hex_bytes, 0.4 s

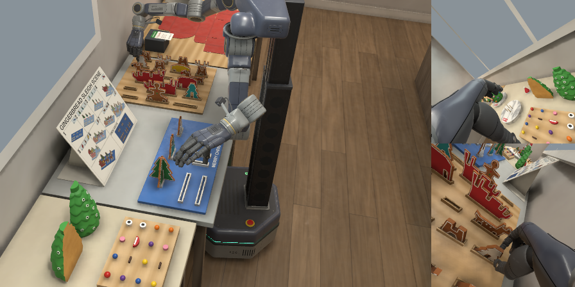R -314 1258 2080, 0 100 0, -17 0 -99, 10, tips 16 29 125, 16 65 126, 6 44 74, -10 41 66, -21 39 60. L -11 959 1016, -39 88 -27, 73 48 49, 96, tips 15 12 123, 21 -106 124, 4 -106 125, -13 -107 122, -28 -104 102. Base. Camera 2128, 4 66 75, 100 -6 0

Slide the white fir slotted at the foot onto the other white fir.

7FD7F78F78167F9800E56800800800800800800800800800800800800800800800800800800800800800000800800800800800800800800800800800800800800800800800800
